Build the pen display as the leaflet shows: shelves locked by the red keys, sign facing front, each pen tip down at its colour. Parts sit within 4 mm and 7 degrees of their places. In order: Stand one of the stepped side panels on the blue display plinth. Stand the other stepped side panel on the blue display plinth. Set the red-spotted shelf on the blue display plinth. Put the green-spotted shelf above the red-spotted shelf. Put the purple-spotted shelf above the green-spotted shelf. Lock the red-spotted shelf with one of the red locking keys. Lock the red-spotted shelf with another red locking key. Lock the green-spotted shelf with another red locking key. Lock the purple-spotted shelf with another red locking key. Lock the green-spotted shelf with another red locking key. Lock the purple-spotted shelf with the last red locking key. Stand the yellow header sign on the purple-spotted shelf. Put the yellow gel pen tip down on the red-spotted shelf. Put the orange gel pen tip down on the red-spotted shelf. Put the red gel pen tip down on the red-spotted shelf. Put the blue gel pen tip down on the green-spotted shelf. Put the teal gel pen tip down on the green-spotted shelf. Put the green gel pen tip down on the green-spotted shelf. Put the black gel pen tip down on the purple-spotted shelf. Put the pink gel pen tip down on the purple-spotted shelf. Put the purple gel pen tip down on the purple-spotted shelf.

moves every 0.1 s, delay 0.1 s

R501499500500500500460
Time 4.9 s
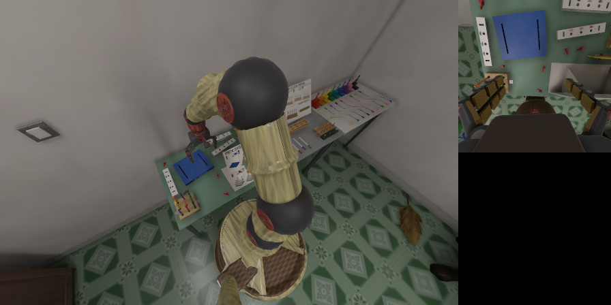C555 R466677368501600500581500558132e511540302

R504500503500500500460
R508501509500500500460
R516504520
R525507533500501500460
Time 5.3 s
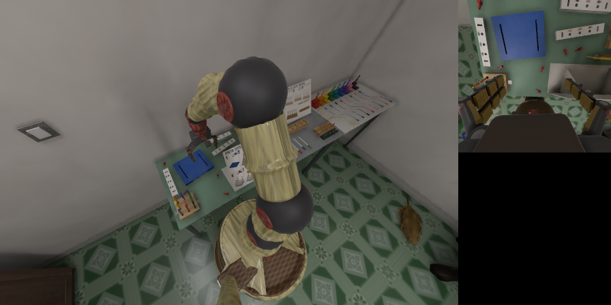C555 R469678372501600500581500558125e511540305

R532511543500502500460
R535512547501502500460
R535512548501501500460
R536511548501501500460
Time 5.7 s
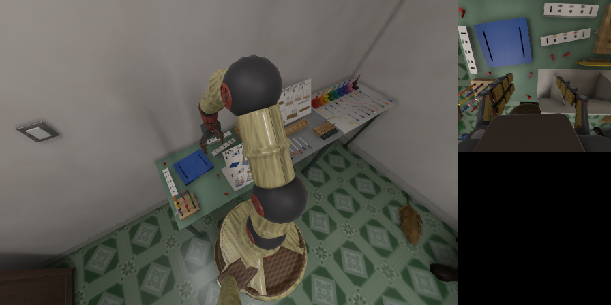C555 R481683389500600499582501557089e513545317

R536511548501501500460
R536512548501502499460
R535512548502502499460
R535512548502501499464
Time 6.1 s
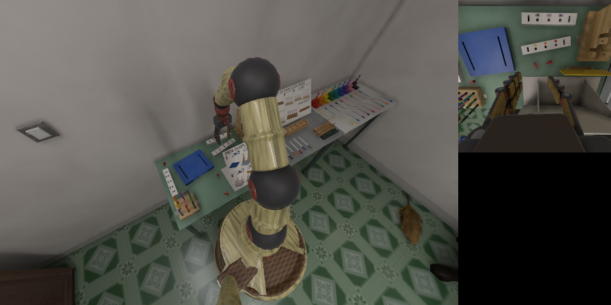C555 R495689409500600498584501555053e516553331

R535511548502501500500
R535511547501501500500
R534511547
R534511548501501499500
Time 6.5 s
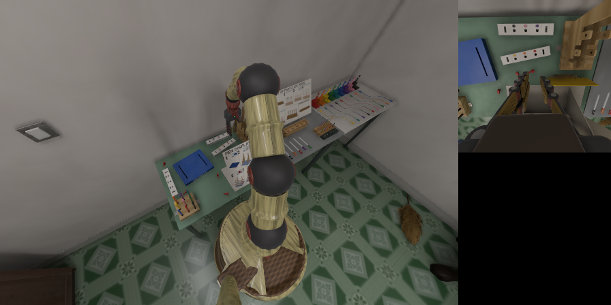C555 R509694428499600498584501554026e521563345

R534511547502502499500
R533511546
R530510541502501500500
R525508534
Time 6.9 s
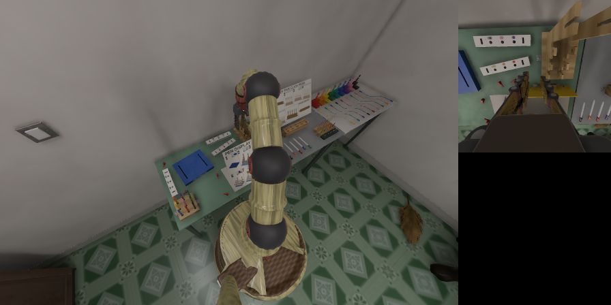C555 R521699446499600499585501552026e527575357

R518505525
R511502516501501499500
R505499507
R502498502
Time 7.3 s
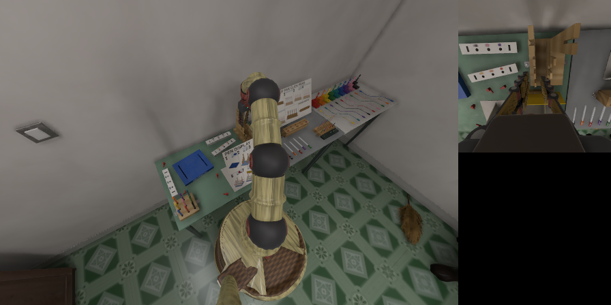C555 R527701454500600499586501551026e529582362

R500498499
hold
hold
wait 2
R499497498
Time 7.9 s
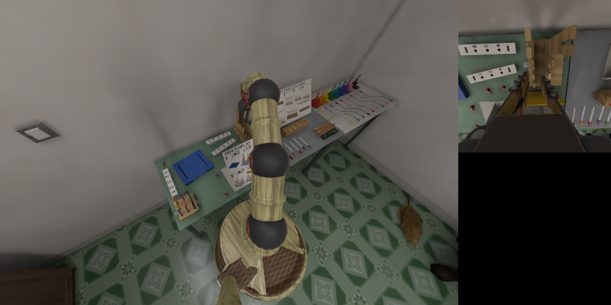C555 R527701455500600500586500551026e530582362

R499496497
hold
hold
hold
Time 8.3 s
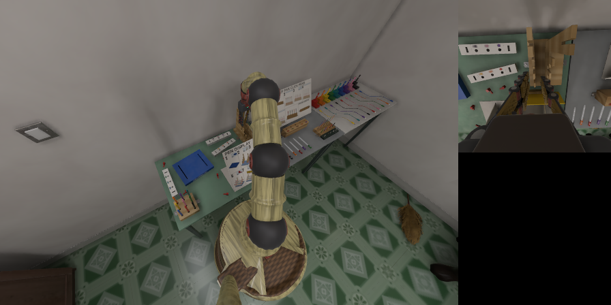C555 R527701454500600500586500551026e529581361

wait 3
R500504498
R500511497
R499523496
R499530497
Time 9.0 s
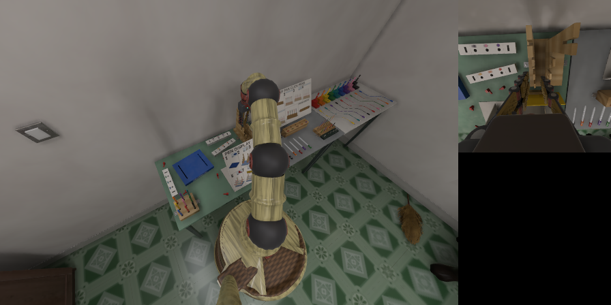C555 R527704454500600500586500551026e529583363

R499534498
R500532499
R500530498
R500527498
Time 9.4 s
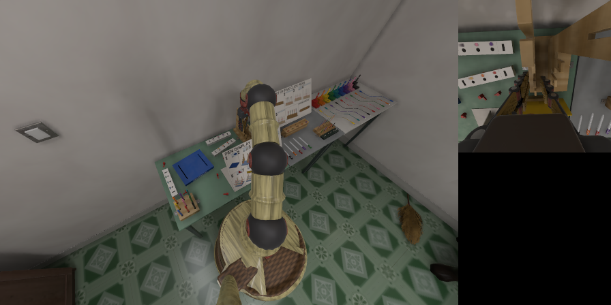C555 R527718454500600499586500551026e529591366

R500519498
R500511499
R500504499
hold
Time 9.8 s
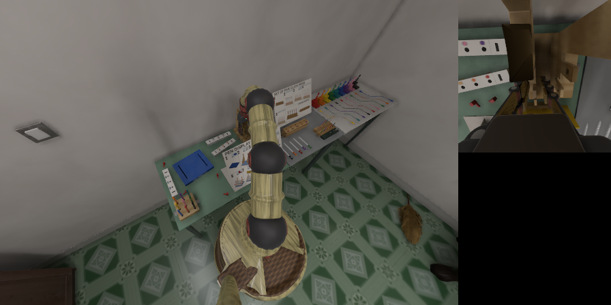C555 R527726453500600499586500551026e529595368

hold
R500497498501500500474
hold
hold
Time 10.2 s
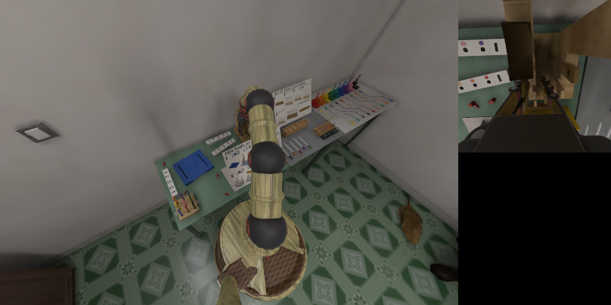C555 R527726453500600500586500551026e529594368

hold
hold
hold
R499498499
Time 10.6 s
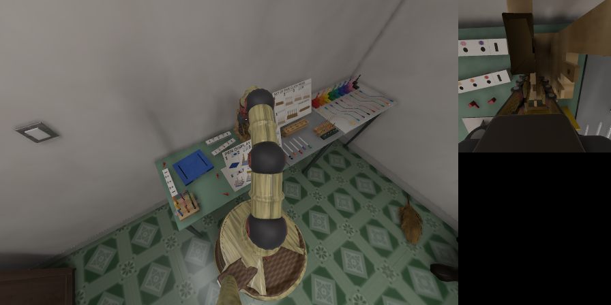C555 R527726453500600500586500551012e529594368

hold
hold
hold
hold
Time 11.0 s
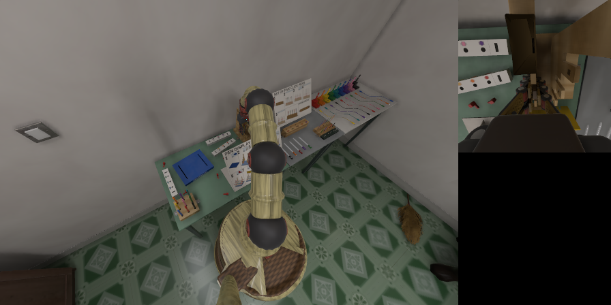C555 R527726454500600500586500551005e529595368

hold
R500491499
R500483498
R498475497
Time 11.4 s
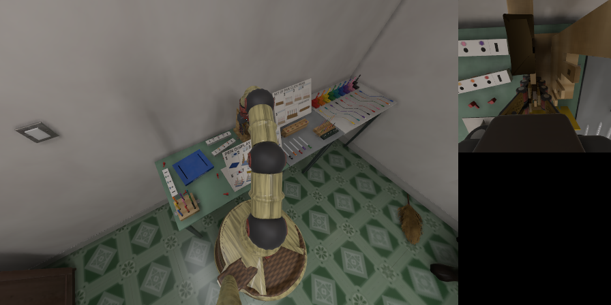C555 R527725453500600500586500551005e529593367

R494474493
R483480486500499500500
R472490476
R461497468499498500500
